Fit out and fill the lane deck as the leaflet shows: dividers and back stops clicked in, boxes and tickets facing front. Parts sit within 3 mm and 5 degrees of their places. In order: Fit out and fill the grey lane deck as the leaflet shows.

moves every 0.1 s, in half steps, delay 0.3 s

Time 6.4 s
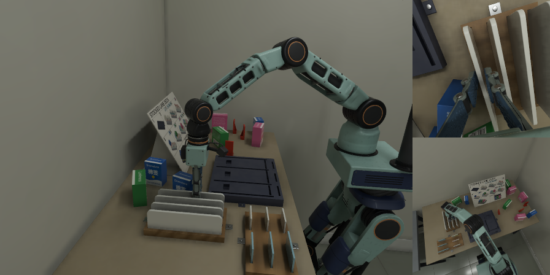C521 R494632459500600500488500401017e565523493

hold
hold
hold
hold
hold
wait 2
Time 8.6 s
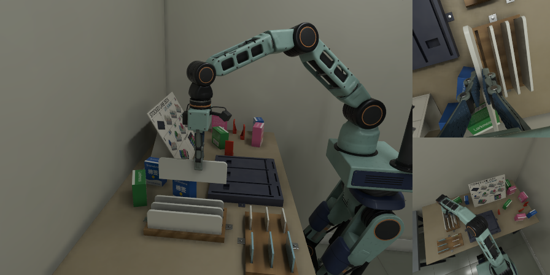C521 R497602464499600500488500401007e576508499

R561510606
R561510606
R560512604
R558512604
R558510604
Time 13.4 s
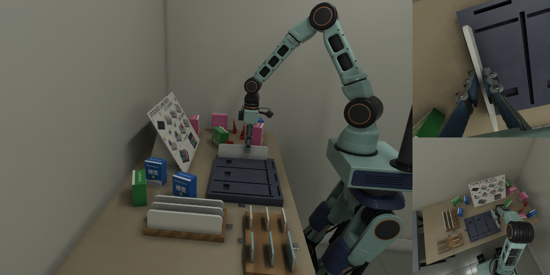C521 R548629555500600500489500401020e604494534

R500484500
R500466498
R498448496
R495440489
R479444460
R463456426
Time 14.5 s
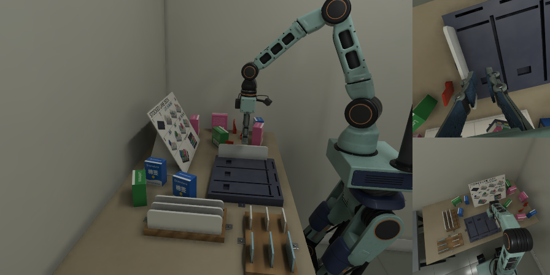C521 R540612538500600501488501401020e607489522

R445506394
R448508395
R445506394
R445506394
R448506395e448532470
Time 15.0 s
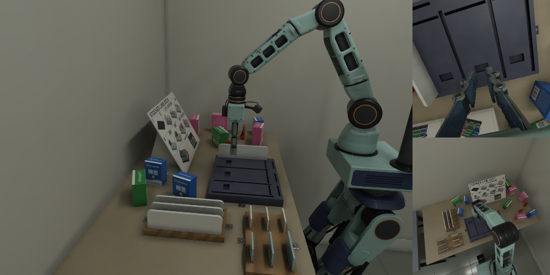C521 R525614509500600501488501401020e595494515

R447508393
R446506396
R446506396498500500500
R446506398
R448508401
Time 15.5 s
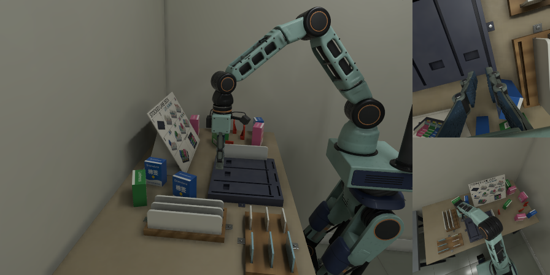C521 R510615480500600501488501401020e581503504

R455506409
R463504426
R474504449
R485502472
R493500489
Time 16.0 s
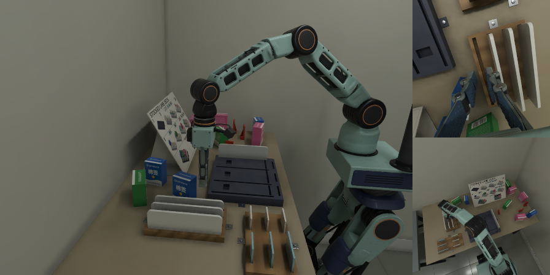C521 R497617454501600501488501401020e569518490

hold
hold
hold
R498514502
R496528502
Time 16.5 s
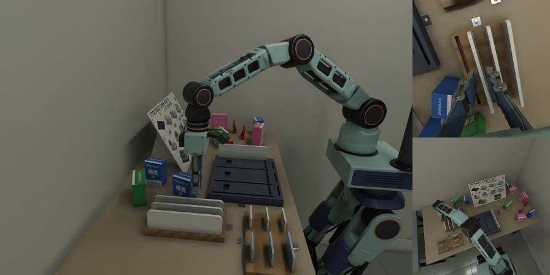C521 R494617448500600500488500401020e568520488

R495546505
R494554503
R498552502
R500540500
R500524500
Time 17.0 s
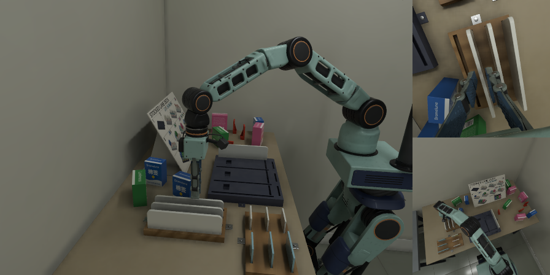C521 R493625449500600500488500401020e565524487

R500510500
R500504500
hold
hold
R500498500500500500480
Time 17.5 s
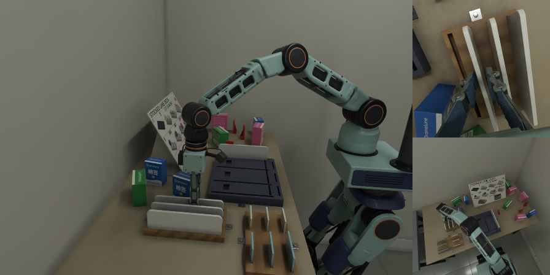C521 R493632449500600500488500401020e564527487

hold
hold
hold
hold
hold
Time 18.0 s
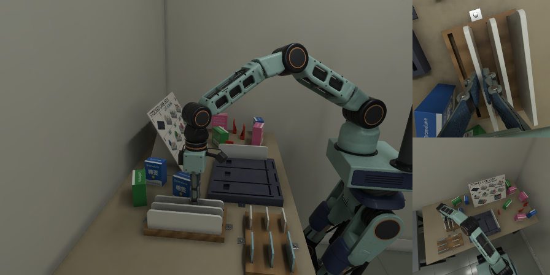C521 R493632449500600500488500401008e564527487

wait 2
R500486500
R500470500
R500456500
R500446500
R500436502
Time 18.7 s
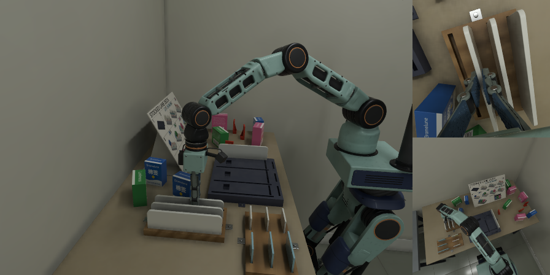C521 R493630449500600500488500401007e565525487

R505428505
R512416519
R524412537e534448534
R541436562
R552466581
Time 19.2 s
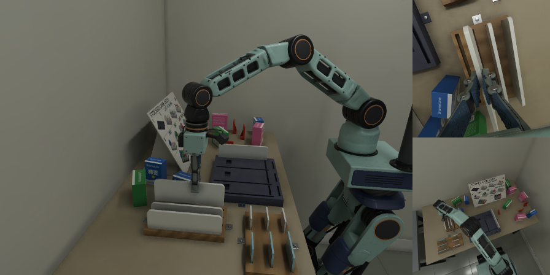C521 R494613450500600500488500401007e570517489

R561488592
R564498597
R566504597
R564504597
R564504599
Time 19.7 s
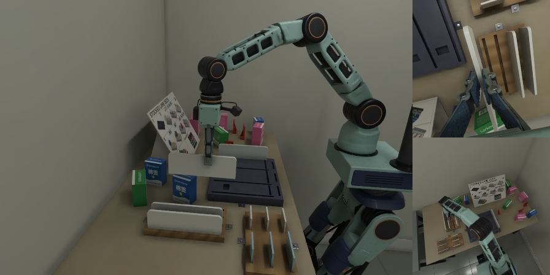C521 R506602470499600500488500401007e585500503

R564502597
R566502597502500500500
R564502597
R564504597
R562506598
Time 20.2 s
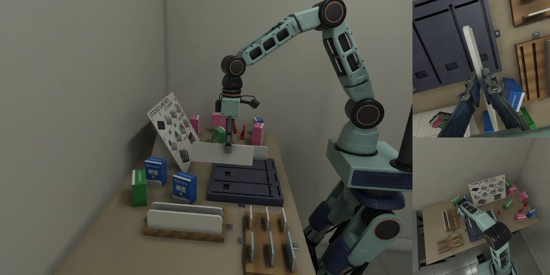C521 R524603497499600499488499401007e602490511

R559518592
R554534582
R539558558
R522574532
R508572513
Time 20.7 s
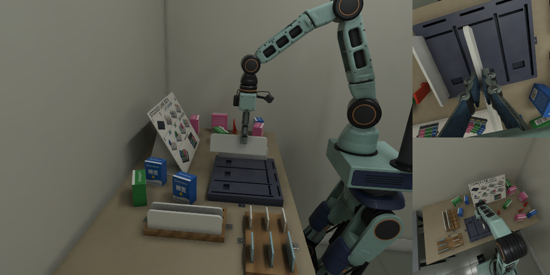C521 R541606522499600500488499401007e613486515

R502554504
R500530500
R500512498
hold
hold
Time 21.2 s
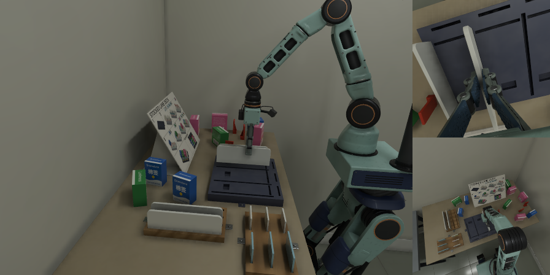C521 R545623529500600500489500401007e606489520

hold
R502502502
R502506502
R500510502
R500512502
R500512500
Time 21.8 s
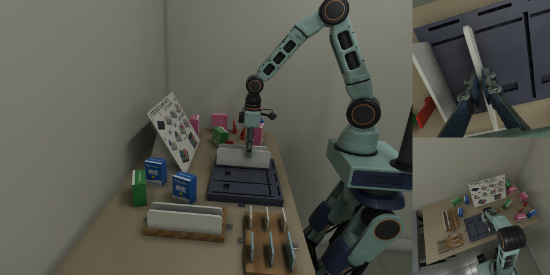C521 R546624529500600500488500401007e605490520

R500510500
R500510500
R500510500
R500510500
R500512500
